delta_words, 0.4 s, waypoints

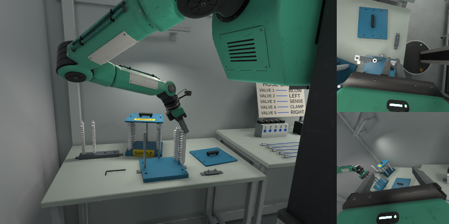R 606 58 975, -83 16 54, 56 32 76, 110. L 87 276 867, 47 88 11, 24 -1 -97, 13. Base. Camera 499, 1 22 98, 100 -3 0

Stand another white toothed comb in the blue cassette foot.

R left 1 tipaway 0 L left 1 down 4 tipaway 0 close 13 B500499499
